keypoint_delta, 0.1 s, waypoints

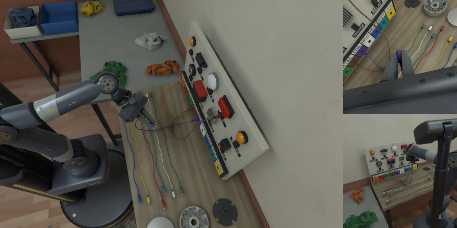R -56 659 354, 64 71 -30, -44 1 -90, 12. Base. Camera 925, 4 86 52, 100 -4 0

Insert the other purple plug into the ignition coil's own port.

R463460568504500535524500553 B500500500
